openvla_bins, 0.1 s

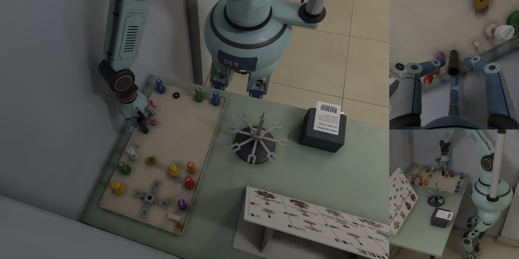R -187 -30 946, 7 45 89, -98 18 -1, 40, tips 0 -28 146, 25 14 146, -24 14 147. Base. Camera 1677, -7 -45 -89

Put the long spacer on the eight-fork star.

128 128 128 128 128 128 69 128 129 128 126 127 128 130 127 128 128 128 128
